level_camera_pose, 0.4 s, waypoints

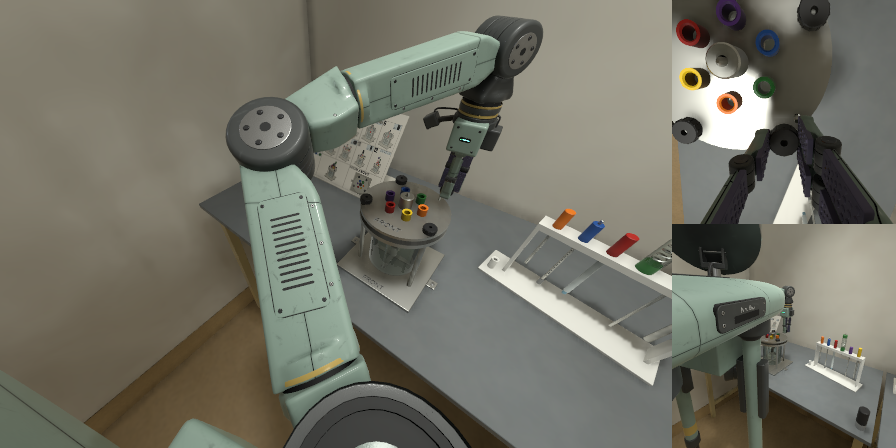R 241 318 437, 0 100 -1, 54 1 84, 25. Base. Head 22 45. Camera 1352, 0 70 71, 100 0 0
R560579359500600499554501584025 B500500500 E500500

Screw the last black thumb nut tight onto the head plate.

R560581364500600500541500591015
